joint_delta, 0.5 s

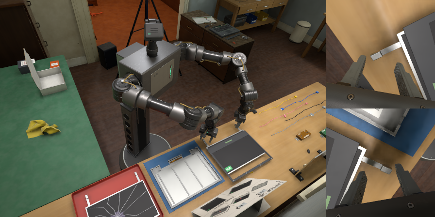R joints 83 -14 -113 70 -68 1 69, 479 68 58, 0 0 -100, -96 -29 0, 54. L joints 90 31 -125 74 -56 10 -17, 585 339 59, -1 0 -100, 45 -89 0, 54. Torso joints 804. Base. Camera 712 -778 1210, -40 56 -73, 78 62 4

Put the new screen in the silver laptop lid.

R465492476453524492469499 L457472493420527512471496 B500500500
